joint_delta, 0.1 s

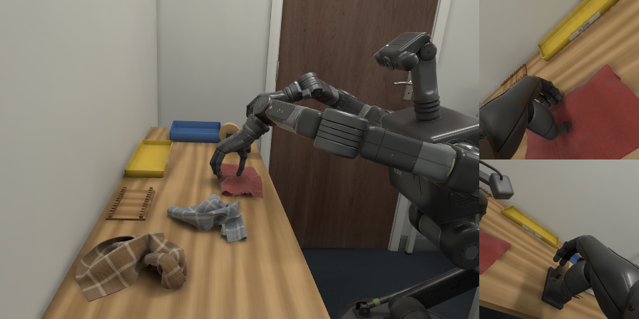R joints 132 84 -89 132 -122 69 -123, 527 -335 932, 42 -3 -91, 90 -7 42, 30, tips 15 24 124, 24 69 125, 6 70 125, -10 40 66, -21 39 59. L joints 122 -1 -98 73 70 -76 76, 632 -101 827, 0 0 -100, -100 2 0, 43, tips 15 -18 125, 21 -76 125, 4 -75 126, -12 -76 121, -28 -78 109. Torso joints 99. Base. Camera 710 984 1231, -9 -94 -32, -100 8 6

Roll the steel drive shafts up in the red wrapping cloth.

R500500500500500500500499t500499500i500501500m500500500r500500500l500500500 L502503497509501500507499t500501500i500500500m499500500r500500500l500500500 B500500500
